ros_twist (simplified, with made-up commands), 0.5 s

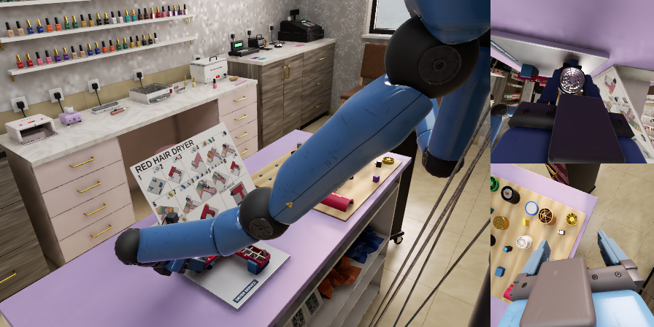R 320 -600 201, 27 -42 -86, -85 -53 0, 94. L 549 293 61, 1 -71 -71, 100 1 0, 46. Base. Camera -45 757 730, 58 -68 -46, -77 -63 -4

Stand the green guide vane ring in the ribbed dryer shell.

right_twist: {linear: {x: 0.000, y: 0.000, z: 0.000}, angular: {x: 0.00, y: 0.00, z: 0.00}}
right_gripper: {position: 0.094}
left_twist: {linear: {x: 0.000, y: 0.000, z: 0.000}, angular: {x: 0.00, y: 0.00, z: 0.00}}
left_gripper: {position: 0.061}
cmd_vel: {linear: {x: 0.000, y: 0.000}, angular: {z: 0.000}}
